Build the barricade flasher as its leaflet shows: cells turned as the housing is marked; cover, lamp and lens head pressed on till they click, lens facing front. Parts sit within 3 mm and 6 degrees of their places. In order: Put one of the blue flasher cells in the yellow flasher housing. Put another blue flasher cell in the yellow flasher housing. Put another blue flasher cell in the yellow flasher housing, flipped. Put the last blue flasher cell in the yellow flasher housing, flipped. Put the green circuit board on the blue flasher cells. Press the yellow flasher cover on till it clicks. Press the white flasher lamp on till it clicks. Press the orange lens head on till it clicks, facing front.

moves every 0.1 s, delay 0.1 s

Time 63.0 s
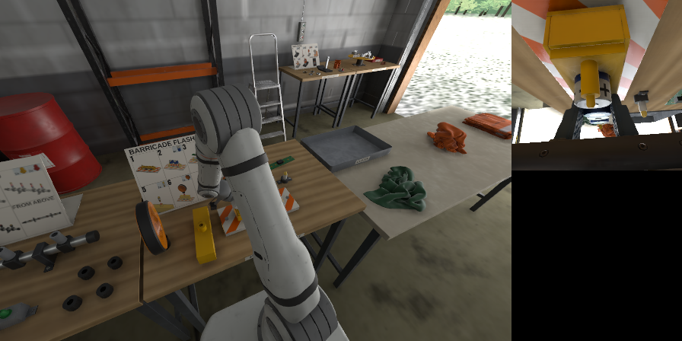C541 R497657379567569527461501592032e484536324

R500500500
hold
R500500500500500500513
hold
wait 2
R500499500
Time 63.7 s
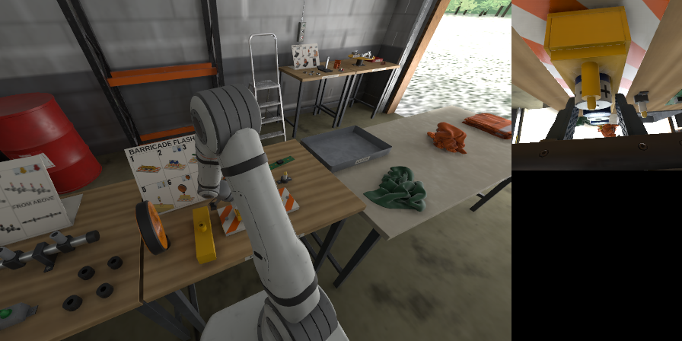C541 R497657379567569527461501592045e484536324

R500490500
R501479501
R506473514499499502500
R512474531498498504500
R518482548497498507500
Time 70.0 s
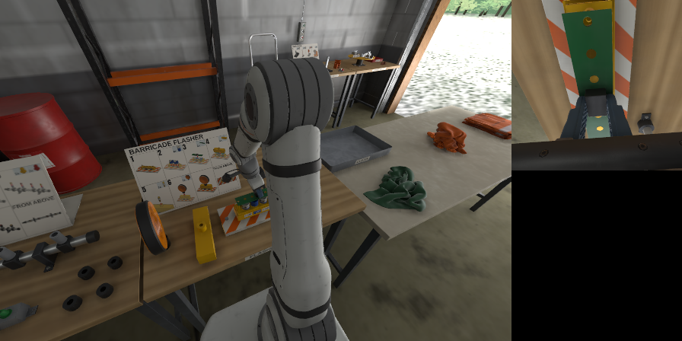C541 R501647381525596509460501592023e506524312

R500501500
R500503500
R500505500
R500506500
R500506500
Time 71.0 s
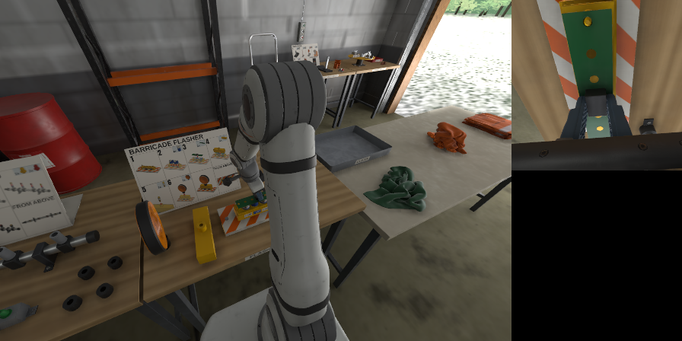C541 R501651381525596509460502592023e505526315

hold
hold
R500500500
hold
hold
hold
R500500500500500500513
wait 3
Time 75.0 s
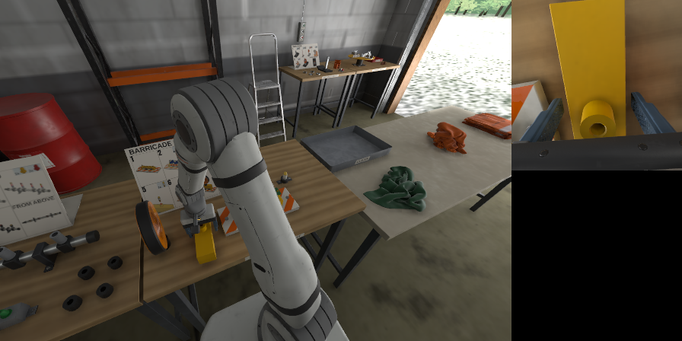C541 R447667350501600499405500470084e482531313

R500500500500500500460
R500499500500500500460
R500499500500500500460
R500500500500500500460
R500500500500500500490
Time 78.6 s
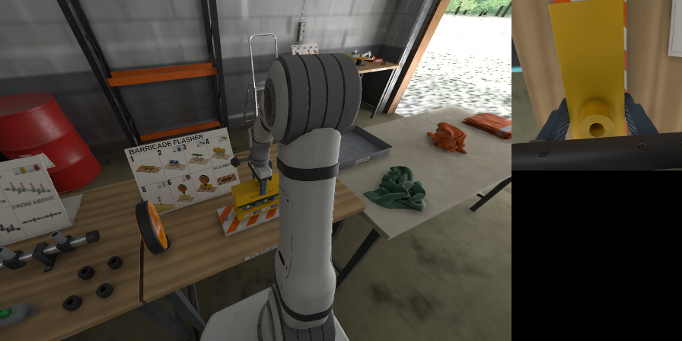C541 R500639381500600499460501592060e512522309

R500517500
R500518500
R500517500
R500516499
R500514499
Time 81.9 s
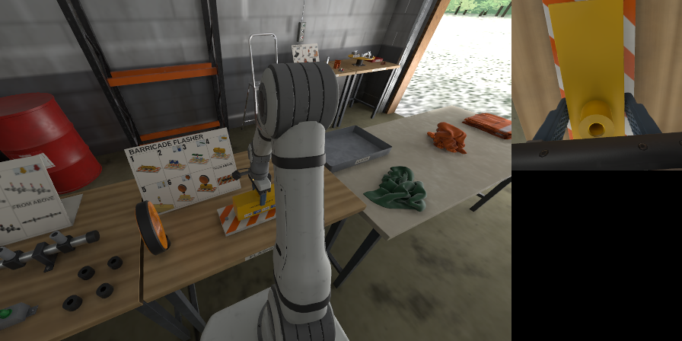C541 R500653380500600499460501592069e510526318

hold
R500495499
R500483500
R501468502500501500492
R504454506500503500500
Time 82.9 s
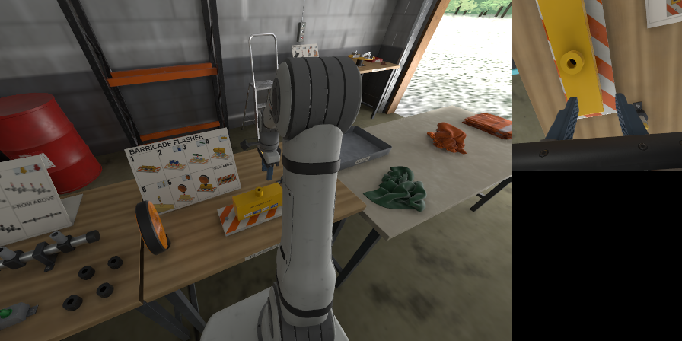C541 R512631397500600499475501597045e516526317

R540524555500513499500
R538532552500513499500
R536538550500512499500
R532539543501510500500
R524536532501507500500
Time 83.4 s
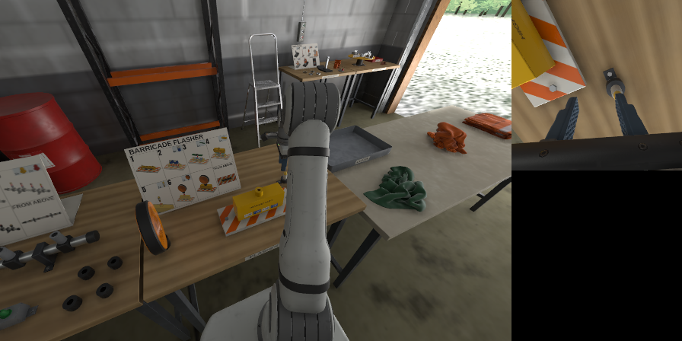C541 R529644420500600498494502600045e522538338

R515529520
R506516510
hold
hold
R500500499
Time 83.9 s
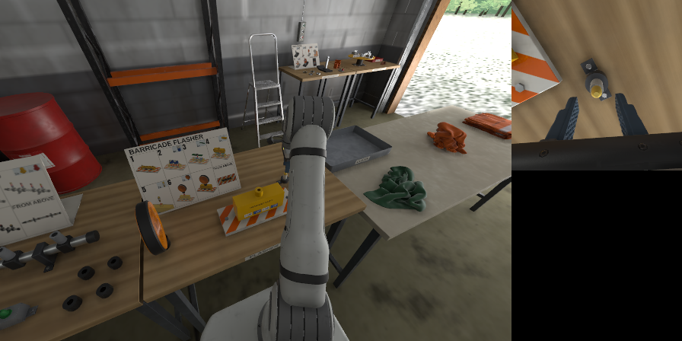C541 R535654427500600498498502600045e525548348

R500501500
R500509500
R499519500
R499525500500501500500
R500525500
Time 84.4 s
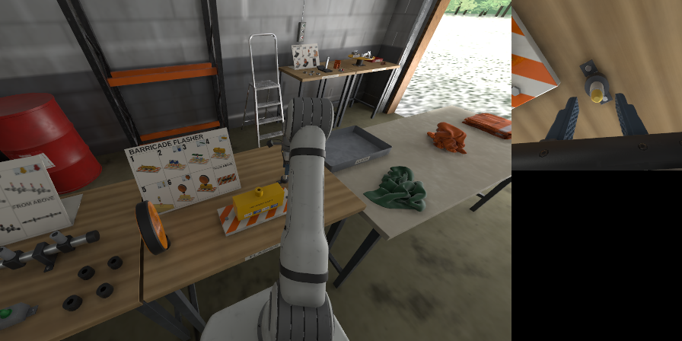C541 R534660427500600498499502600045e526551350

R500522499
R500521499
R500514500
hold
hold
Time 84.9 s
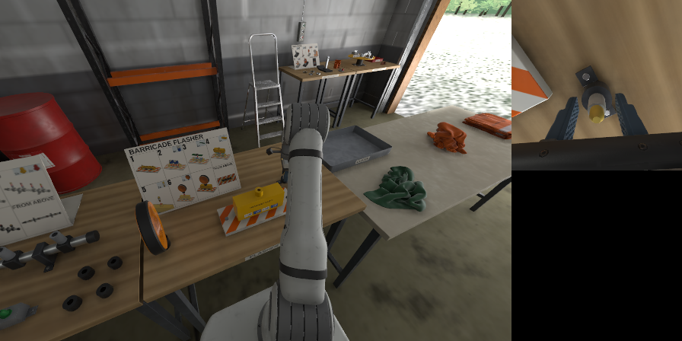C541 R534668427500600498499502600045e526554353

R500499500500500500460
R500500500500500500460
R500500500500500500460
R500500499500500500460
R500499500500500500467
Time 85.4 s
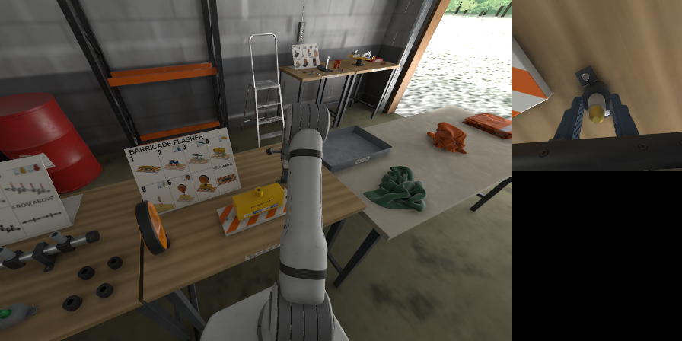C541 R534668427500600498499502600028e526555353

hold
R500500500
hold
hold
R500491500
R500483500
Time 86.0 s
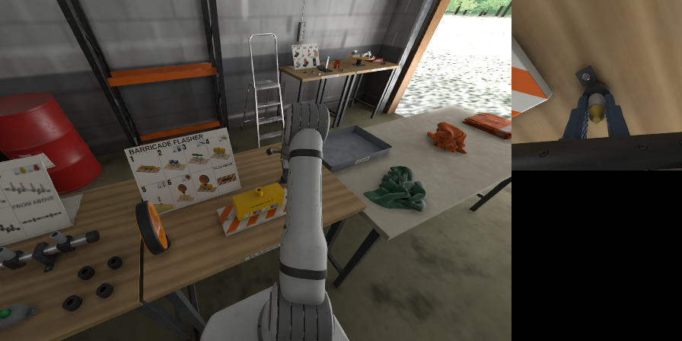C541 R534668427500600499499501600019e526554353

R499476498
R496475494
R488469484
R480465473
R474462464
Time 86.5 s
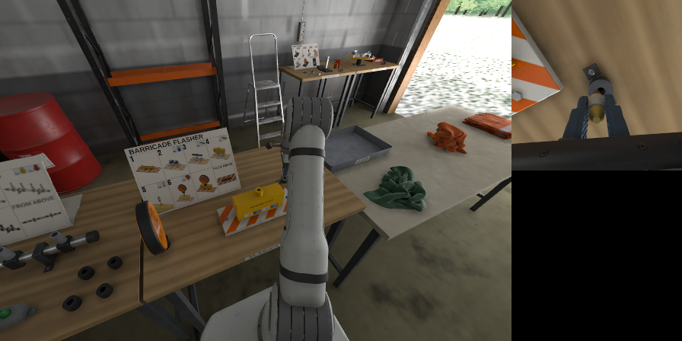C541 R532657425500600499499501600019e524548347

R471463459
R470464457
R468466456
R467468455
R467472454
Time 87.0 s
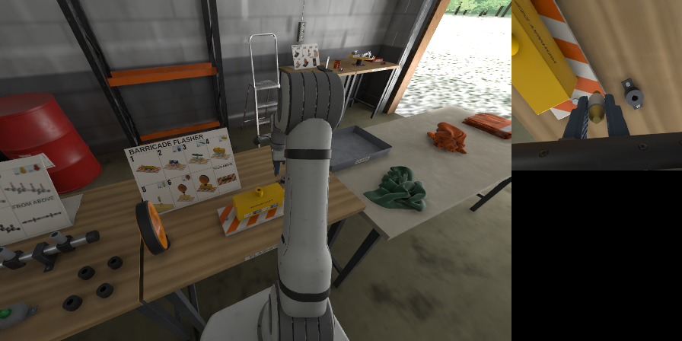C541 R516637403500600499499501600019e516528322

R467476453
R468483455
R474496464
R483508476
R492510489
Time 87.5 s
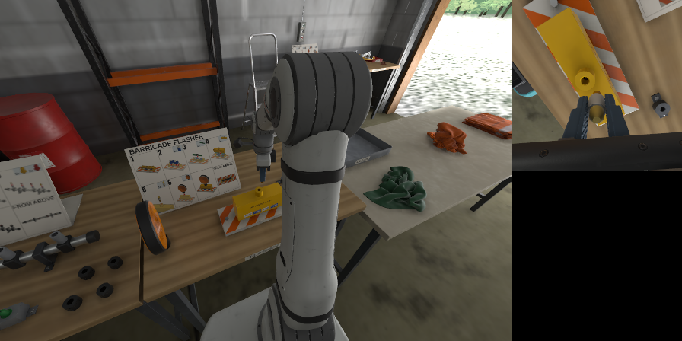C541 R502629384501600499499501600019e513521306

R497505497
hold
R500500500
hold
R500501500
R500503500
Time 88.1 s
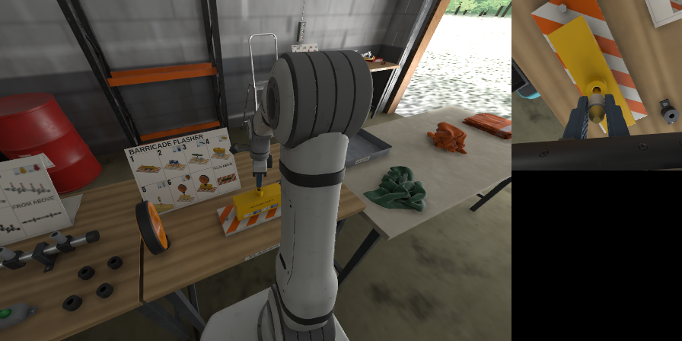C541 R500632380500600499499501600019e513521305

R500506500
R500506500
R500506500
R500505500
R500505500
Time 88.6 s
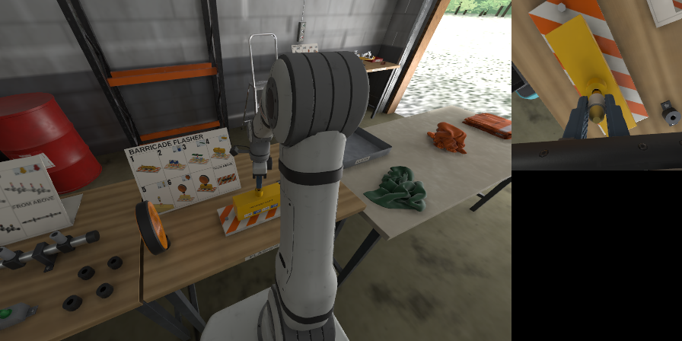C541 R500634380500600499499501600019e512521306

R500505500
R500506500
R500506500
R500506500
R500505500
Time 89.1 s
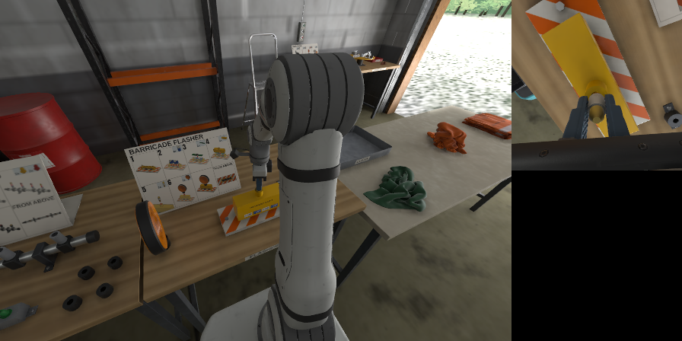C541 R500637380500600498499502600019e512522308

R500505500
R500505500
R500506500
R500506500
R500509500
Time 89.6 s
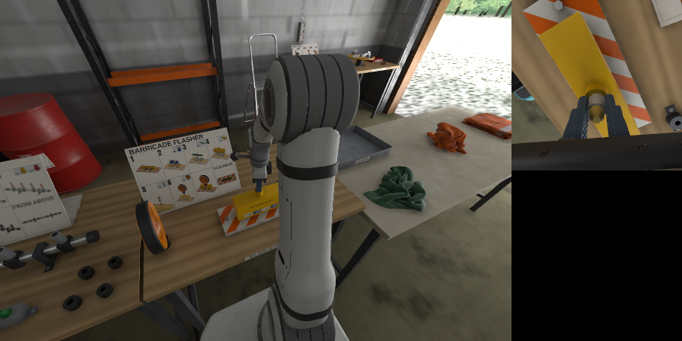C541 R500639381500600499499501600019e512522310

R500511500
R500513500
R500515500500500500500
R500516500
R500501501
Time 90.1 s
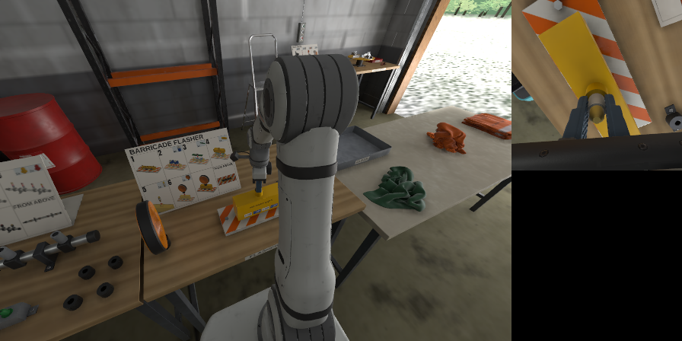C541 R500640381500600499499501600020e512523311

hold
hold
hold
hold
hold
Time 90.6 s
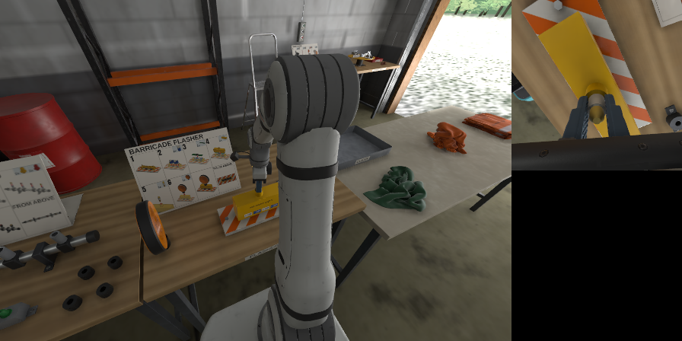C541 R500639380500600499499501600019e512522310

R500500500
R500499500
hold
hold
hold
R500498500500500500513
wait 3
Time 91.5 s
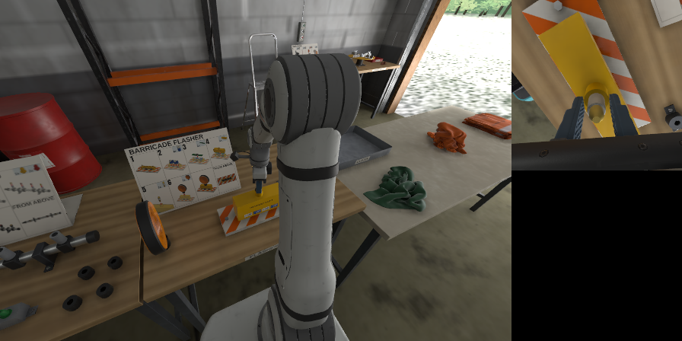C541 R500639380500600499499501600032e512522309

R500494500
R500483500
R496470498500502500506
R489461495500504500500
R476459489500508500514
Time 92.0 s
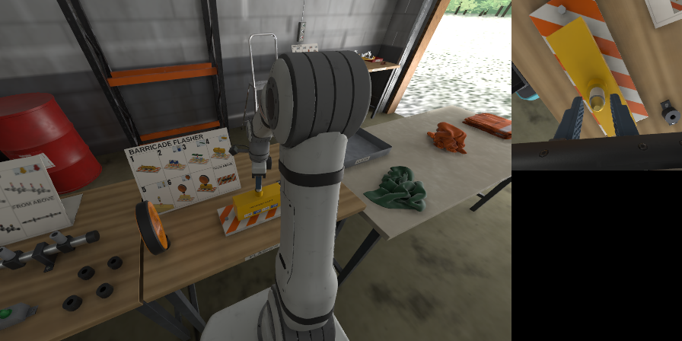C541 R498629380500600499502501600038e512520303

R462463482500512500500
R450470477500516500507
R445476474499519500500
R443482473499520500508
R442486473500522500500
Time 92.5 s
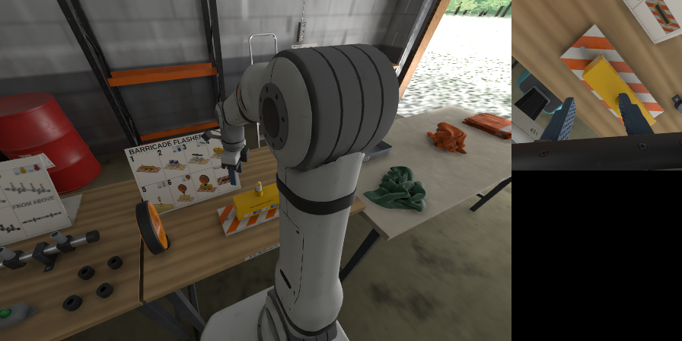C541 R478615370501600499526500597058e511518293

R440489472500523501504
R440492472500523501500
R440494472499523501500
R440496472499523501500
R439498472499522501500
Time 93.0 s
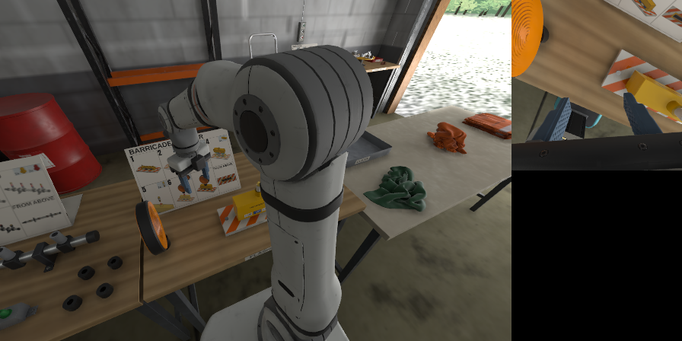C541 R445610356501600500564499577065e503519291

R440500472500521501500
R440502473500519500500
R440504473500517501500
R447508476499513501500
R459512481499509501500
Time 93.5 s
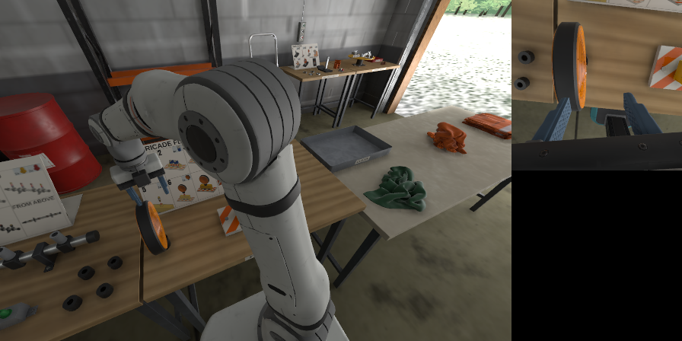C541 R416611342502600500584499553065e489522294

R474511488499505501500
R487506494
R497502498500501500500
hold
hold
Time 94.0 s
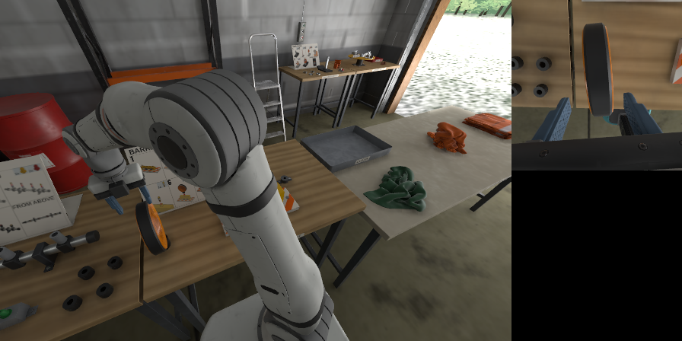C541 R409613339502600500587499549065e484524295

R500511504
R501522507500499501500
R501528507
R500526503
R500524500
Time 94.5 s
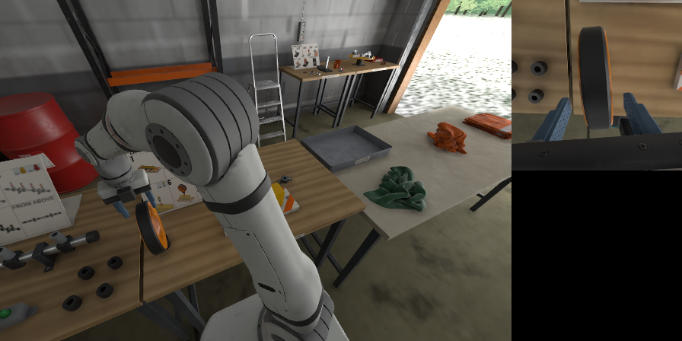C541 R409622341501600500587500550065e482525296

R500522500
R500514501
hold
hold
R501499499500500500460
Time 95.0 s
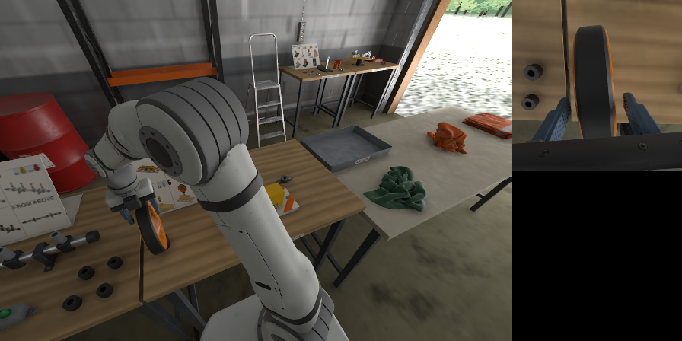C541 R409629341501600500587499550065e479527298

R500499500500500500460
R500499500500500500460
R500500500500500500460
R500500500500500500460
R500500500500500500460
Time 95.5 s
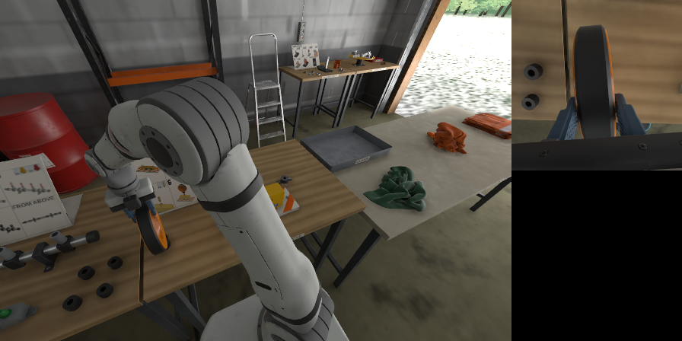C541 R409629341501600500587499550040e479527298

R500500500500500500490
R500500500500500500490
R500500500500500500490
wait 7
R506487502500498500500
R514473506500495500500
R530462514500490500500
R544459519500484500500
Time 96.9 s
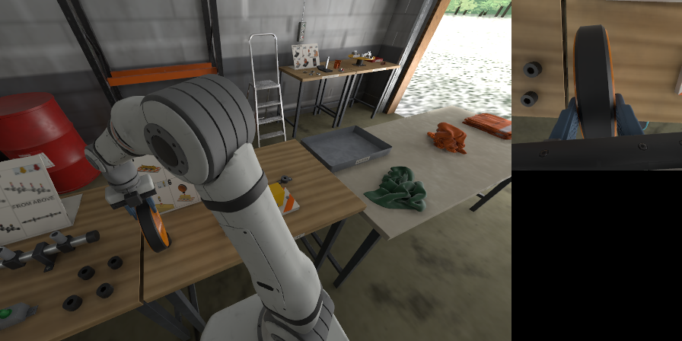C541 R412624342501600500585499553040e482525297

R553460524500478500500
R556462525500474500500
R557465525500471500500
R557466525500470500500
R558466526501468500500
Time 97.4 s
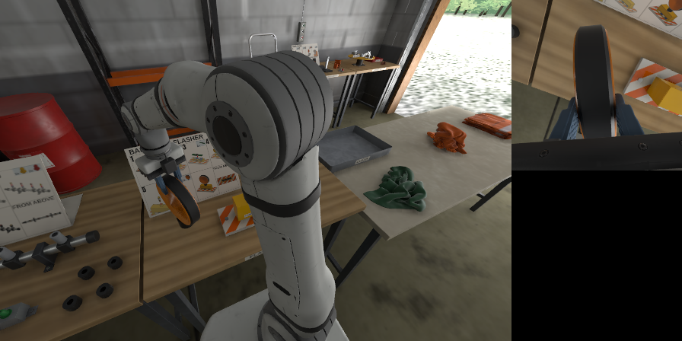C541 R439604354500600499555501584040e503518291

R559467526501467499500
R560468527501467499500
R560470527500468499500
R560471527500469500500
R560473527500471500500
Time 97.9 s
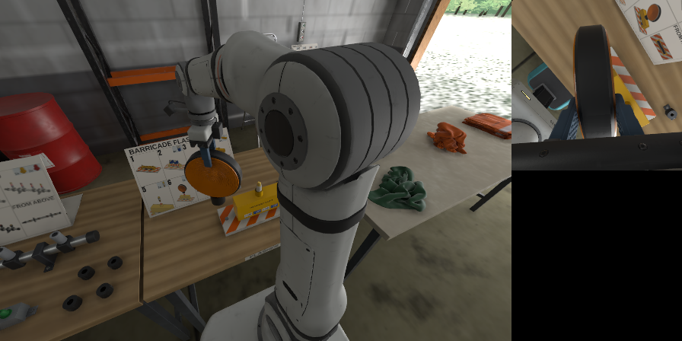C541 R466590366501600499507501600040e511517287

R561476528501474500500
R561481527501477499500
R551493523500483499500
R537504517500489499500
R519507509500494499500
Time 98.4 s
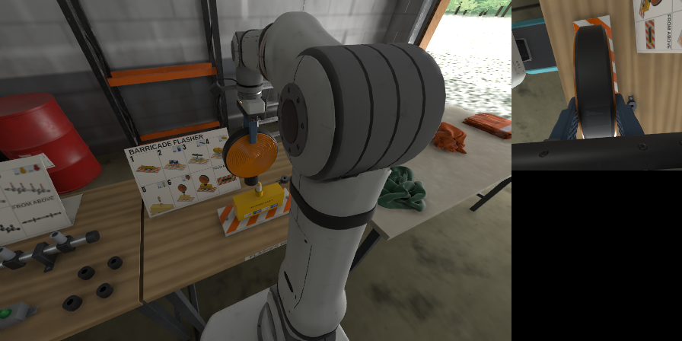C541 R495580379500600498466502594040e514517289

R507503503
hold
R500499500
hold
R500502500
R500508500
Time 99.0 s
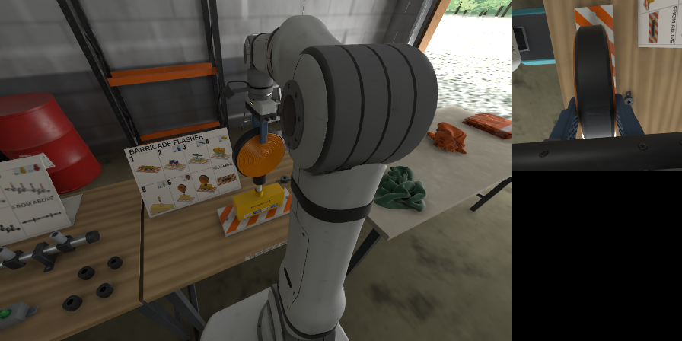C541 R500582381501600498461502592040e515517290

R500515500
R500518500
R500519500
R500519499
R500515499
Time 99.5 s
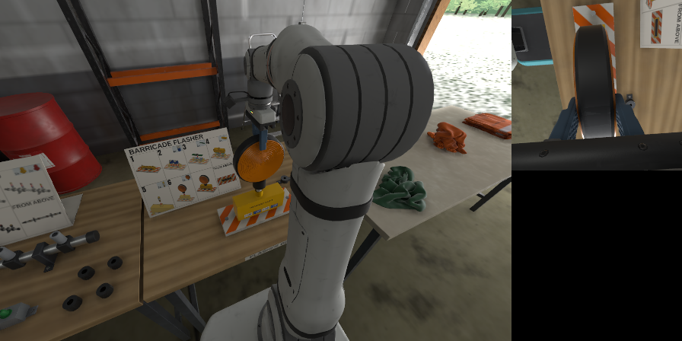C541 R500589381501600499461502592040e515518291

R500507500
hold
hold
hold
R500501500
R499504500
